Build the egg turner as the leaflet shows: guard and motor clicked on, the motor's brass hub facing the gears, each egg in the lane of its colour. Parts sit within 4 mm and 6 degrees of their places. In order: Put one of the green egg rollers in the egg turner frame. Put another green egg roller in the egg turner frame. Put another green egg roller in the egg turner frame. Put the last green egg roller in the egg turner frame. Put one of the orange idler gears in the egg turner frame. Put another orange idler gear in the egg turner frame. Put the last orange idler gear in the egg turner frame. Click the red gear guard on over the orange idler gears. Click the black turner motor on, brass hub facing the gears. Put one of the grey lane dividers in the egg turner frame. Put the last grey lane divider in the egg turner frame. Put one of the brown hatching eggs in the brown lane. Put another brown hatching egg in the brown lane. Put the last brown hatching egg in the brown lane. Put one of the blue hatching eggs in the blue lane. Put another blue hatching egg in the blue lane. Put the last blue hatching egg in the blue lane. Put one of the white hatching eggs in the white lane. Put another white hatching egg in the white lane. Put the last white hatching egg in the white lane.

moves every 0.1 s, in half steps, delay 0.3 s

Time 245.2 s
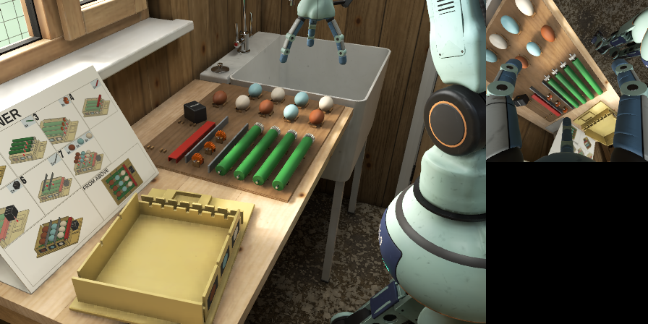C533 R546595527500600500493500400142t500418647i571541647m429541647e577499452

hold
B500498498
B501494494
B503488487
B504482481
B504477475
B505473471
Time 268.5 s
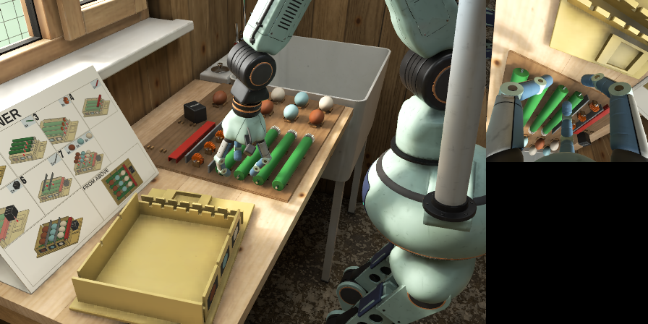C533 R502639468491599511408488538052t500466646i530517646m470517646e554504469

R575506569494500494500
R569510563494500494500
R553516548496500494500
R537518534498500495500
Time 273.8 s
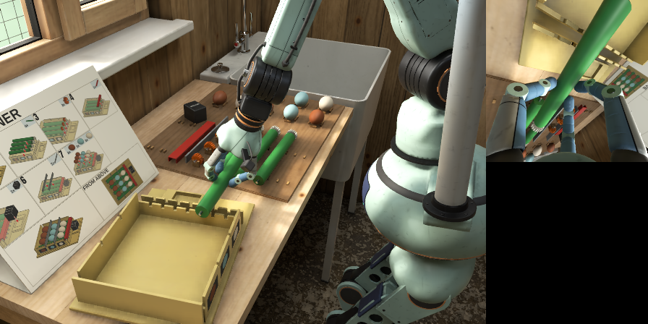C533 R488639454462592512413460530029t500473646i515513644m484513644e553505463

R422496428507494522500
R422498428505496521500
R423500430506496519500
R428502434506496519500
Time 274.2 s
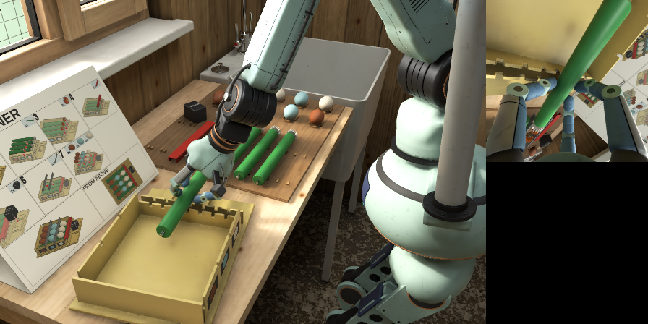C533 R471638438448584515419446524029t500473646i515513644m484513644e546511454

R431504437506496519500
R445512451505496515500
R461518467505498510500
R479512486502500507500
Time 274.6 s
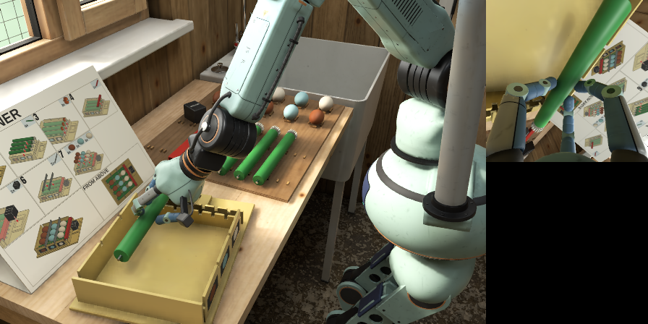C533 R455638423437575517427434520028t500473646i515513644m484513644e539520443

R493504495
hold
Rm504492497
hold
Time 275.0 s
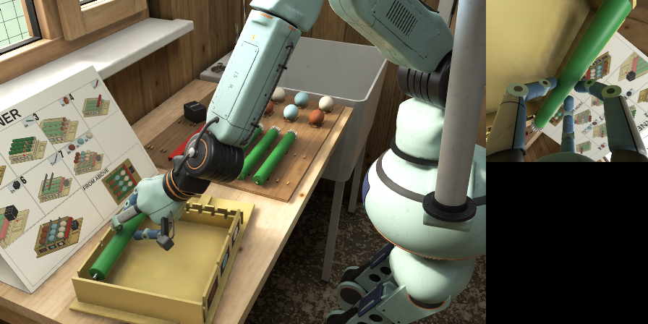C533 R447640416432571518431429517028t500473646i515513644m484513644e534528437

hold
R496516501
R491532501
R493534502
R497524501m505494497
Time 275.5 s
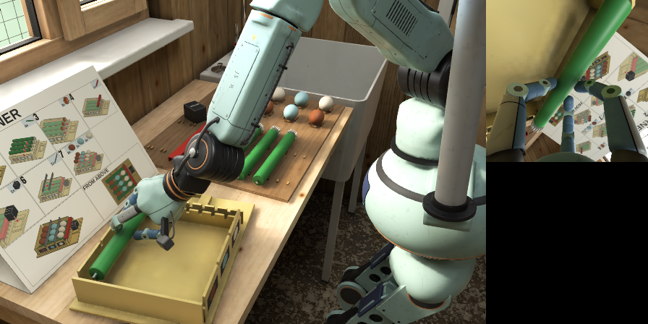C533 R447640416431570518432429517028t500473646i515513644m484513644e534528437

R502514501
hold
R500500500
hold
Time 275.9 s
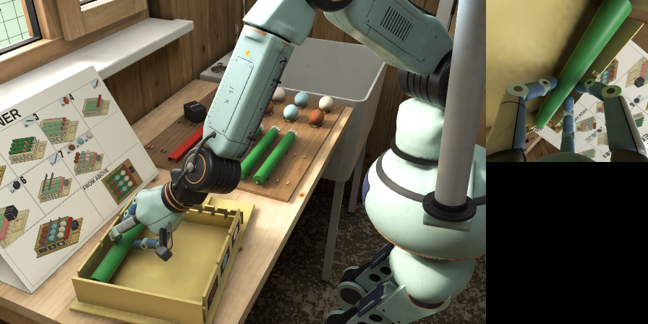C533 R446647417431571518432429517028t500473646i515513644m484513644e531532436

Rt500509497i497495498m503495498
Rt500503499i499498499m501498499
Rt500499500i501501500m499501500
Rt500497500i503502500m497502500
Rt500496499i504502500m496502500
hold
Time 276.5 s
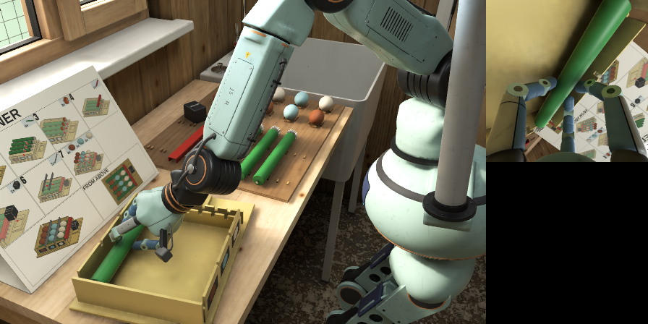C533 R446647417431571518432429517029t500473647i515513644m484513644e531533436

Rt500499500i505501501m495501501
Ri506501502m494501502
Ri506501502m494501502
Ri505501502
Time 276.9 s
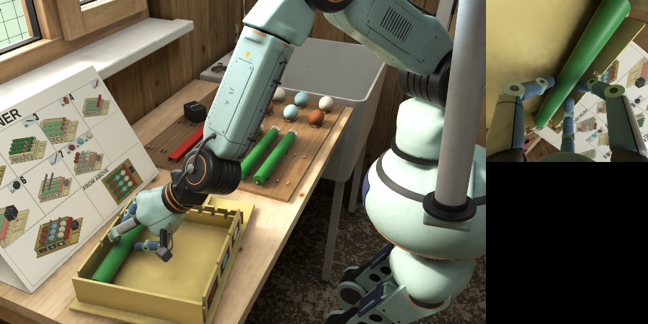C533 R446647417431571518432429517037t500469646i519515644m481515644e531533436

Rm497500501
hold
hold
hold
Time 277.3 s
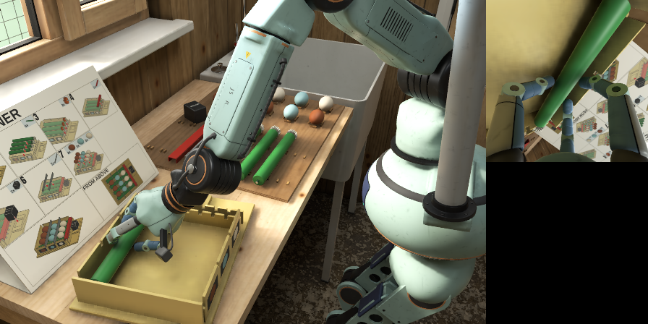C533 R446647417431571518432429517045t500469646i526516646m475516646e531533436

hold
Ri501500500
hold
hold
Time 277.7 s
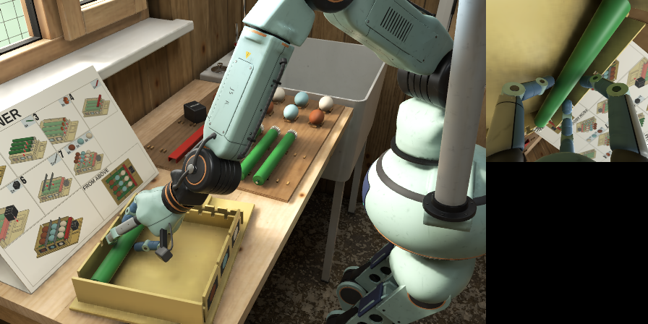C533 R446647417431571518432429517046t500469646i526516646m473516647e531533436

R517484495
R536466496
R548458515498500495500
R552464540496502488500
R556476562495504483500
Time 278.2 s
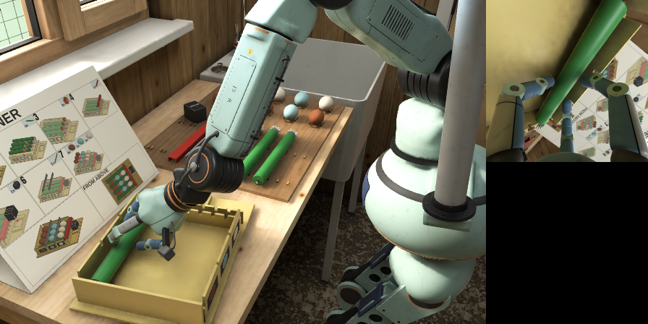C533 R448645416431570518432429517046t500469646i527516647m473516647e532531436

R562486575494504481500
R566490583493506478500
R565492585493506478500
R565494585493506478500
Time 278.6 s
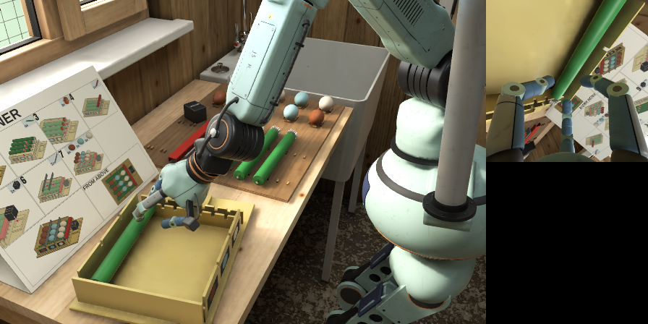C533 R460638426438577516426436520046t500469646i527516647m473516647e539520442

R566494583493506478500
R568494584493506476500
R565496585493504476500
R565496585493504478500
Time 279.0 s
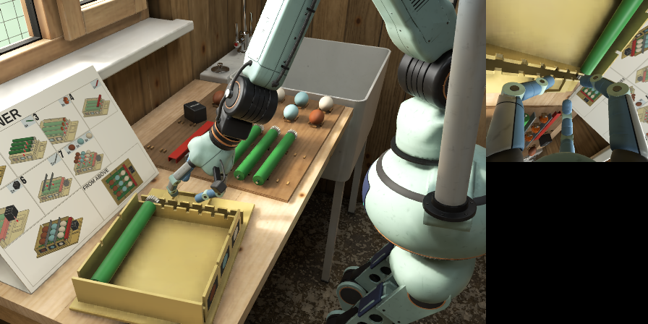C533 R477636446453587513417451527046t500469646i527516647m473516647e549508458

R564496582493506478500
R565496585493506478500
R566496583493504478500
R564498582493504478500
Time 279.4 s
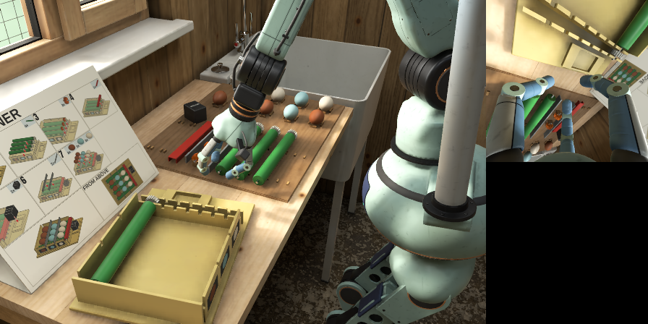C533 R490635462466593510412464531046t500469646i527516647m473516647e555504466

R562500582493506476500
R563504580493506476500
R563508580495504479500
R557518571496502482500
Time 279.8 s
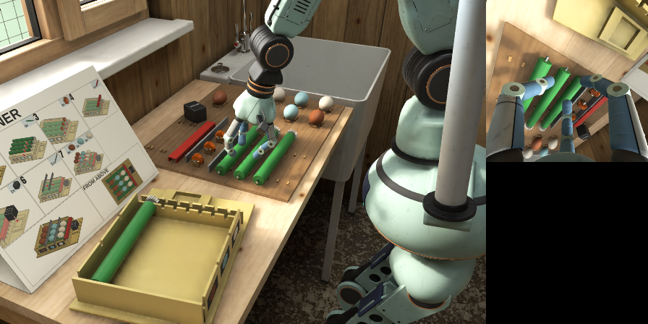C533 R504635480481598505409480536046t500469646i527516647m473516647e563500474

R548530562495502483500
R531538543496502488500
R517540525498502493500
R509528510
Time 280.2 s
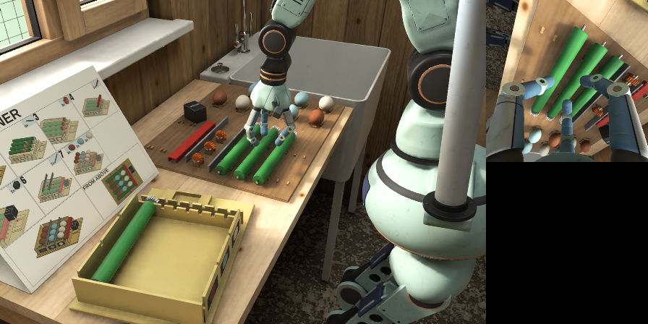C533 R518638495495600501408495540046t500469646i527516647m473516647e564500481

R503512503
hold
R500500500
hold
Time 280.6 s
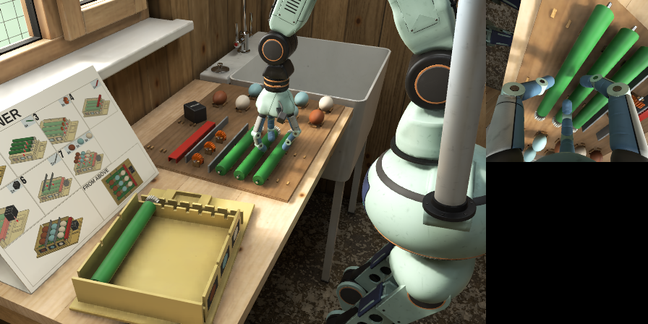C533 R522645500500600499409500541046t500469646i527516647m473516647e558504486

hold
R502518501t500497500i502501500m497501500
R502534501
R500536500501500498500m498501500
R500526500
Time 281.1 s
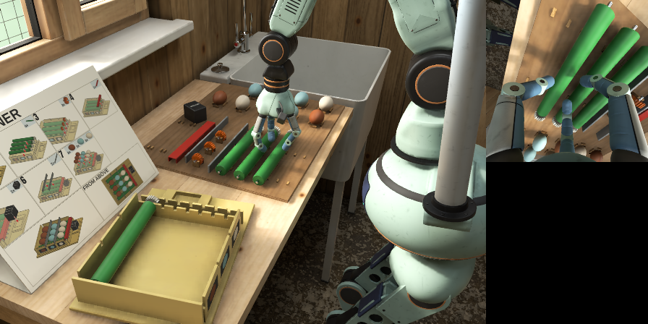C533 R522645500500600499409500541046t500469646i527516647m473516647e558504486

R500514500
hold
R500500500
hold
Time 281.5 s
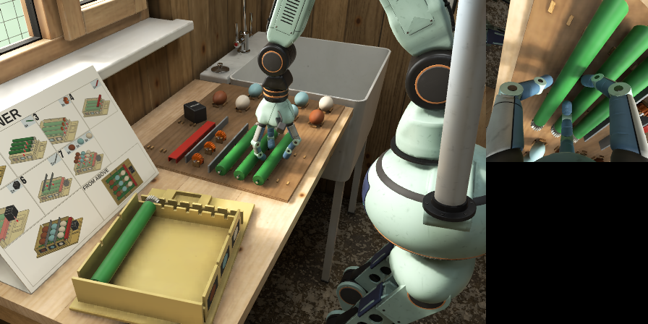C533 R522651500501600500409501540052t500466646i529517647m471517647e552508488

Rt500504500i496497500m504498500
hold
Rt500504500i496498500m504498500
Rt500504500i496498500m504498500
Rt500504500i496498500m504498500
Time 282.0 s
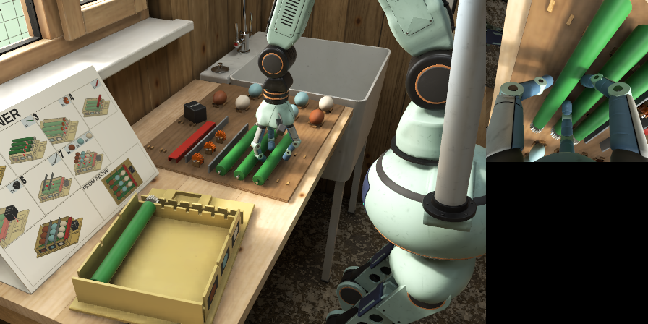C533 R522652500500600500409500541048t500468646i527516647m472516647e552508489

Rt500501500i497498499m503498499
Rt500505498i493495497m507495497
Rt500509496i488493494m512493494
Rt500510496i488493494m512493494
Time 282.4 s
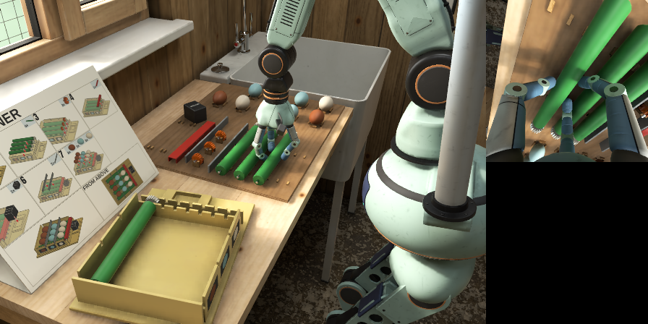C533 R522652500500600500409500541039t500471647i524514647m477514647e552508489

Rt500511497i490493496m510493496
Rt500511497
hold
hold
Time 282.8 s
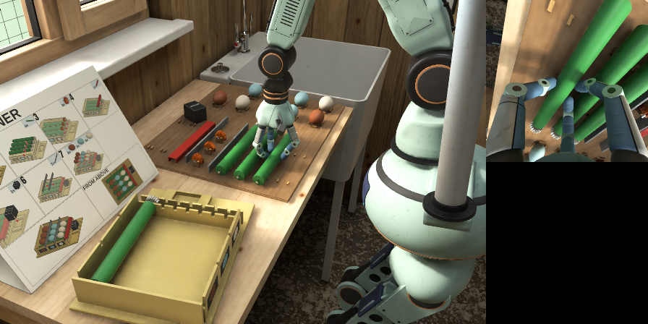C533 R522652500500600500409500541029t500472646i516512643m484512643e552508489

hold
Rt500509497i496494498m504494498
R500490500i497495498m503495498
R500480500t500508497i498495498m502495498
R500470500t500507497i499496499m501496499
R500466500
R500474500
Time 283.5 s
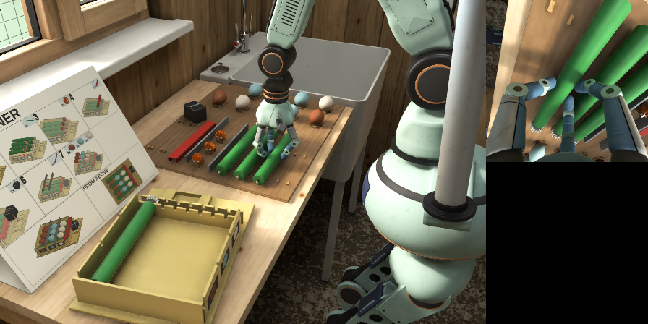C533 R522651500500600500409500541028t500472647i515512644m485512644e552508488

Rt500510496i496494497m504494497
Ri495493497m505493497
Rt500512496i493493496m507493496
R499496497
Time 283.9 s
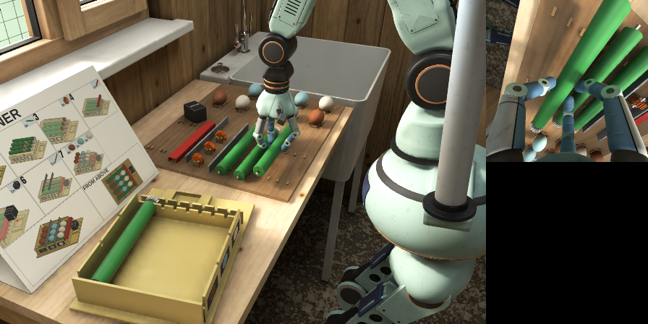C533 R522645500500600500409500541029t500472646i515512644m485512644e558504486

R491474482499500496500i494493497m506493497
R482454460497498490500
R471454432495496485500
R461466412492496480500t500510497i496494498m504494498
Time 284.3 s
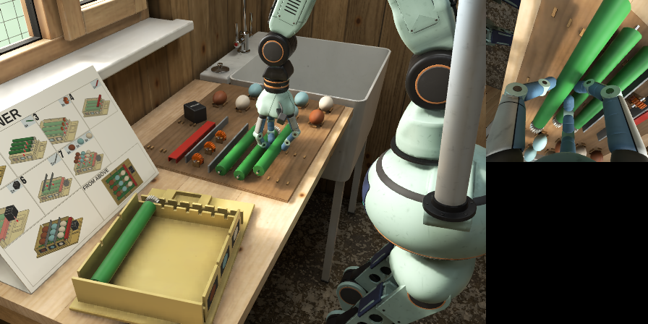C533 R522645500500600500409500541027t500473646i514512644m486512644e558504486

R454478403491494478500i497495498m503495498
R454488401492494476500t500509498i499495499m501495499
R456494397490494475500t500507498i500496500m500496500
R455498395490494475500t500506498i502497500m498497500
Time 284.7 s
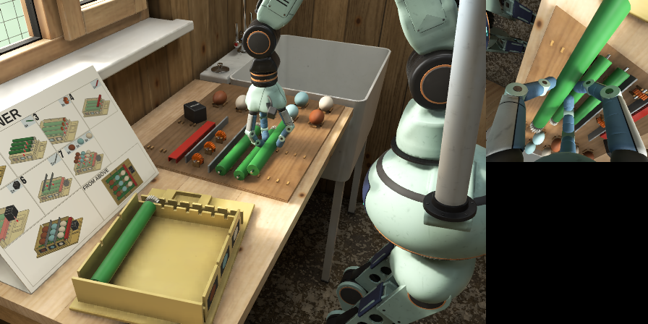C533 R516636487511599497408511538027t500472646i514512644m486512644e559502480

R452498396489494477500t500505498i503498500m497498500
R453498399489496477500t500504499i504499501m496499501
R454498397492496476500t500503499i504499501
R456500397492494476500m496499501
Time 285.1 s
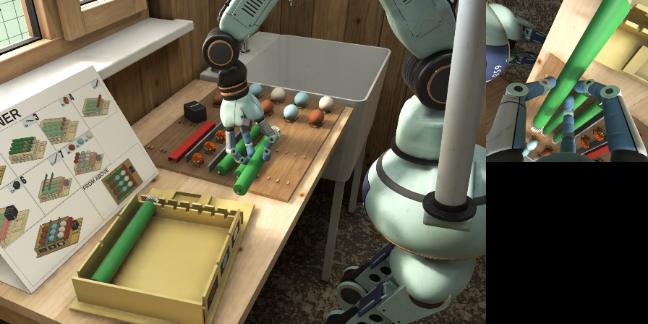C533 R506634462531595492411532532029t500472647i515512645m485512645e544511470

R454502397489494477500i503499501
R453502399489496477500t500502499
R455508399489496477500i503501501m497501501
R458514402491496478500t500500501
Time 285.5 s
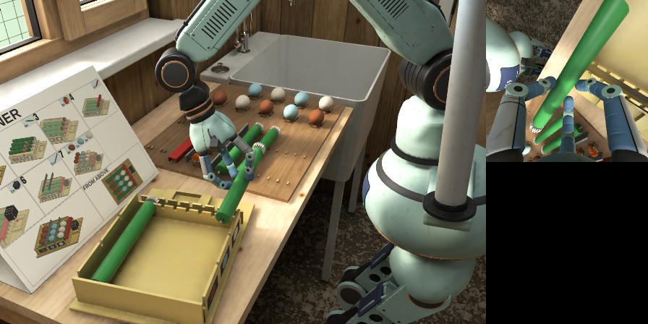C533 R498633442546588489416547527032t500472647i518513646m482513646e534521462

R461524412492496480500
R467534427493496483500i501500500m499500500
R478542450494498487500
R487544470
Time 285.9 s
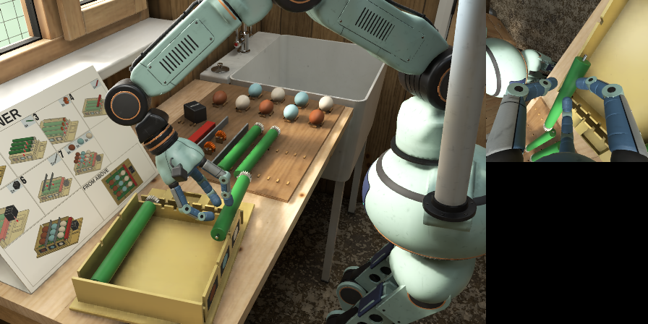C533 R488634420561578485425563521034t500474646i521513646m479513646e521539451

R494530487497500497500
R498512495498500499500
hold
hold
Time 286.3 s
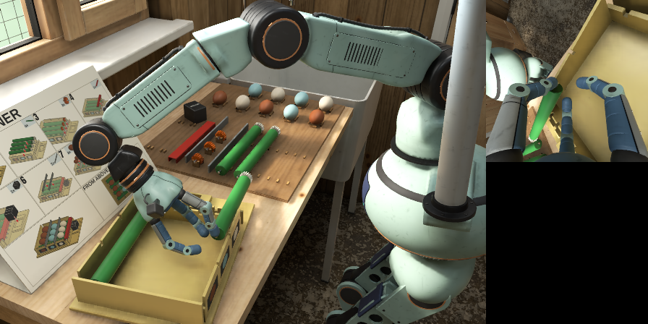C533 R483642408568571484431570517035t500475647i522513647m478513646e515559444

hold
R497498503t500499499i501500500
R487484508501500503500t500487499i511506500m489506500
R478470515502500507500t500488500
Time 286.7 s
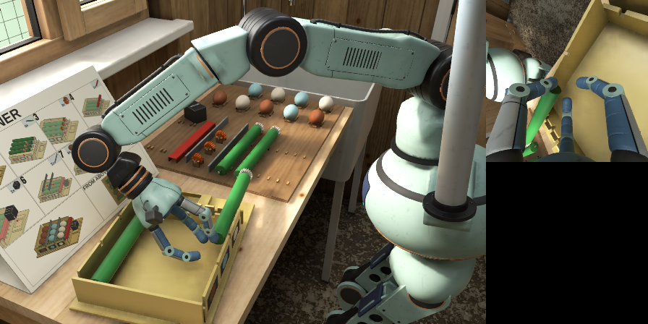C533 R483643408569571484431571516035t500475647i522513647m478513646e514561443

R492470529504502518500t500491500
R515478541506502530500
R530482547507500534500
R533484550508500537500
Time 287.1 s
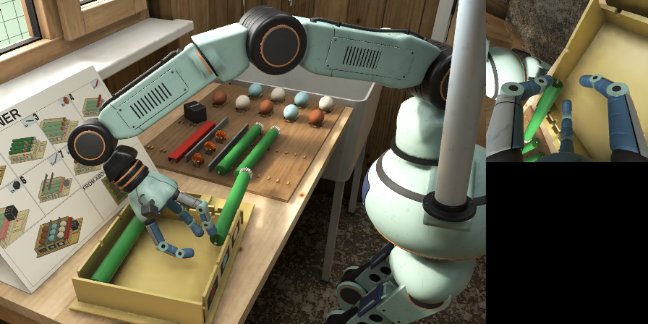C533 R480640409567572484430569517052t500465646i529517647m471517647e514560444

R531484551508500537500
R529484551508500537500
R529486549508500537500
R531488549510500538500
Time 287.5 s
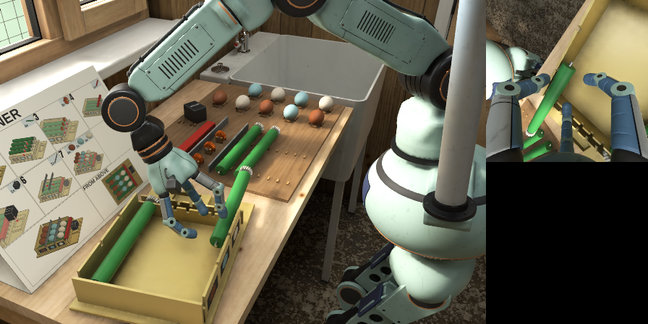C533 R485637419547587487415549521060t500462646i533519647m467519647e524535450

R530492547511500536500
R527498544508500532500
R521506535506500525500
R515512524504500518500
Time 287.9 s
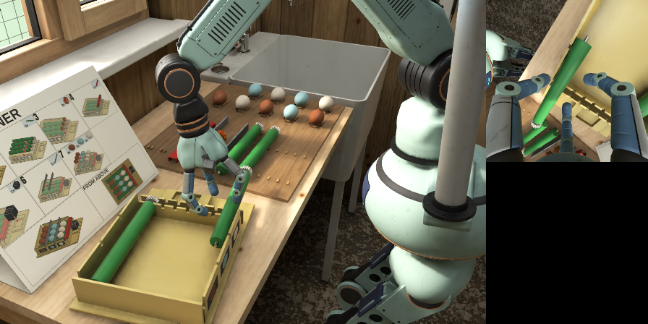C533 R490634430521597493405522523060t500462646i533519647m467519647e539516456

R508510513502500511500
hold
hold
R500502500
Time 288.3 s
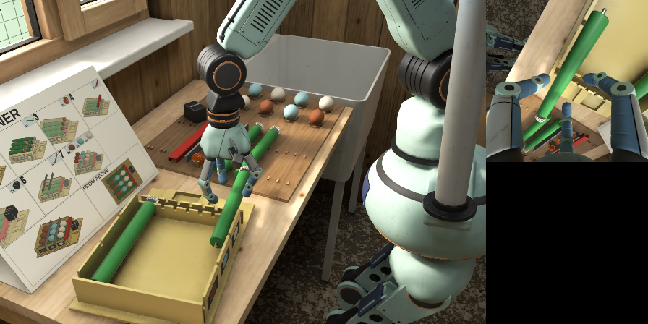C533 R494635438501600497403502523060t500462646i533519647m467519647e549508460

hold
hold
R500514500503500499500
R500530500504498499500
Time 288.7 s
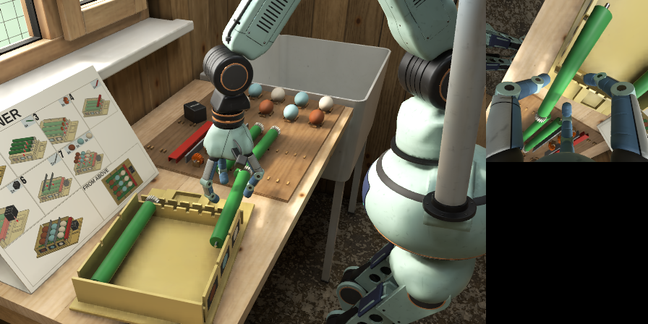C533 R495635438499600497403500523060t500462646i533519647m467519647e550508460

R500532500504498499500
R499524502
R499520502
R500518500
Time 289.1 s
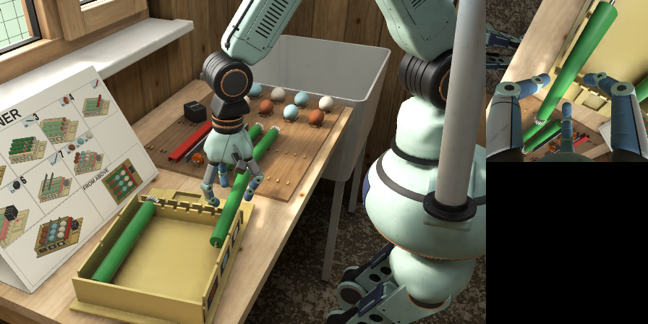C533 R495639439500600499403500523060t500462646i533519647m467519647e547509459

R500512500
R500504500
hold
hold
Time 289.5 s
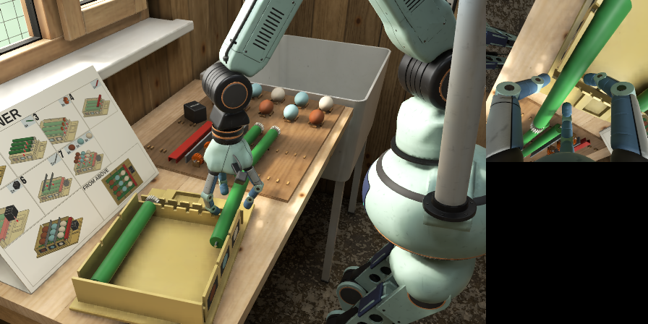C533 R495643439500600500403500523060t500462646i533519647m467519647e544512458

Rt500503502i497498501m503499501
hold
Rt500504501i497498501m503498501
Rt500507500i496498500m504498500
Rt500507500i495498500m504497500
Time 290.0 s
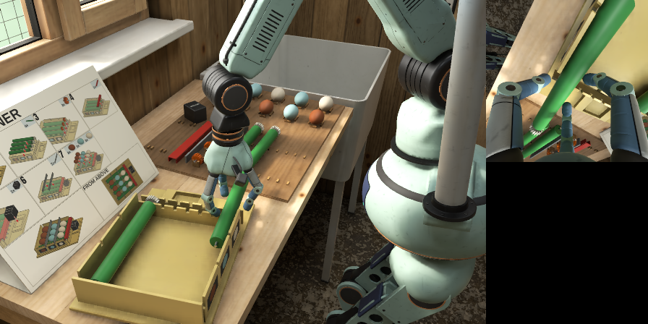C533 R495644439500600500403500523057t500463648i532518647m468518647e544512458

Rt500507500i495497500m505497500
Rt500508499i495497500m505497500
Rt500508498i495497499m505497499
Rt500510498i494496499m505496499
